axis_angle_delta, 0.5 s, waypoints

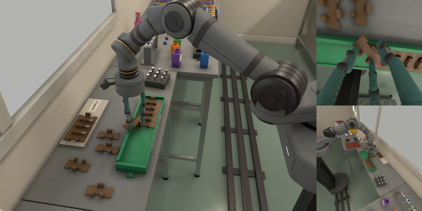R 622 -137 65, -3 -2 -100, 78 -63 -1, 50. Base. Camera 387 637 721, 14 -79 -59, -98 -18 0

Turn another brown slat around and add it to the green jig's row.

position: -3.1 1.4 -0.1; rotation: 0.00 0.00 -1.00 46.4; gripper: 4.4
base: 0.0 0.0 0.0
